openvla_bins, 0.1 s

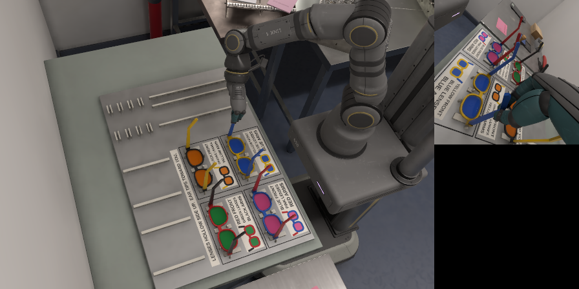R 50 -75 1177, -14 50 85, 6 86 -50, 0, tips 13 31 105, 14 45 106, 5 36 62. Base. Camera 1088, 9 -52 -85

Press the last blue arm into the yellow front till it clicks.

127 127 128 128 130 127 0 129 135 125 130 121 124 128 128 127 128 128 128
